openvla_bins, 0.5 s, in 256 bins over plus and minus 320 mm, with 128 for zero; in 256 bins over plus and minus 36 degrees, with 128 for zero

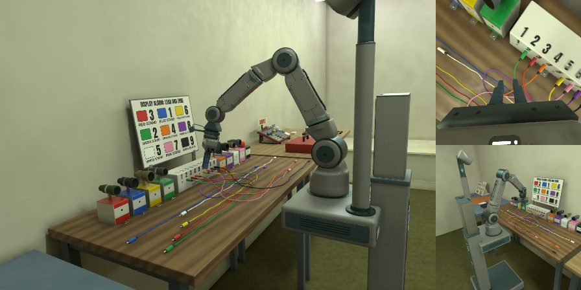R -55 88 1322, -20 97 13, -17 -16 97, 20. Base. Camera 440, -5 -98 -18

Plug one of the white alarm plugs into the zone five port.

112 140 77 123 28 109 45 128 128 128
